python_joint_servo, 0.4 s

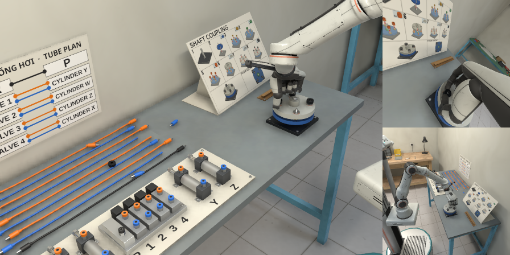R joints -26 18 113 -65 59 94, 598 127 77, 1 1 -100, 64 -77 0, 8, tips 25 45 154, 27 83 156, 9 64 89, -15 61 79, -31 60 72. Torso joints 516. Base. Camera -411 1035 880, 73 -39 -56, -50 -87 -4
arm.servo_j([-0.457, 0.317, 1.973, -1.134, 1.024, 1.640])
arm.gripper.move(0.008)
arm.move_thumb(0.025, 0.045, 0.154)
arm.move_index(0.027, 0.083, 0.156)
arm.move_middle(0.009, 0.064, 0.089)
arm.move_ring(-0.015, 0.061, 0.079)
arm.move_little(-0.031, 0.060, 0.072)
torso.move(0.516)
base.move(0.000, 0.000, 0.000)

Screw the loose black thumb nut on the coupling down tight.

arm.servo_j([-0.459, 0.319, 1.970, -1.135, 1.029, 1.638])
arm.gripper.move(0.000)
arm.move_thumb(0.029, 0.064, 0.145)
arm.move_index(0.029, 0.066, 0.146)
arm.move_ring(-0.014, 0.060, 0.080)
arm.move_little(-0.030, 0.059, 0.073)
